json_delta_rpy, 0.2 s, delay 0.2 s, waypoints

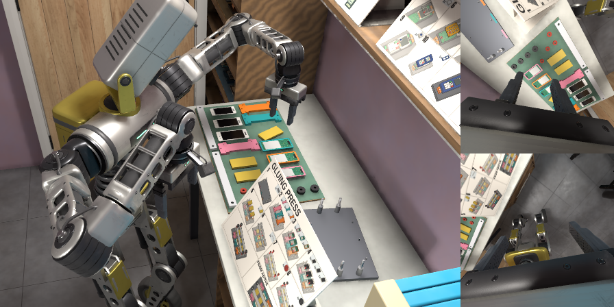R 307 -149 419, 0 0 -100, 0 -100 0, 110. L 353 339 342, 1 0 -100, -98 17 -1, 50. Base. Camera 730 -778 1211, -33 68 -66, 88 47 5

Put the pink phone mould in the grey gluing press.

{"right": {"position": {"x": -0.2, "y": -0.3, "z": 0.0}, "rotation": {"roll": -0.1, "pitch": 0.0, "yaw": 0.0}}, "left": {"position": {"x": -72.4, "y": 56.5, "z": -71.0}, "rotation": {"roll": -0.1, "pitch": 0.4, "yaw": 34.4}, "grip": 0.45}, "base": {"forward": -0.2, "left": 0.1, "turn_left": 0.0}}
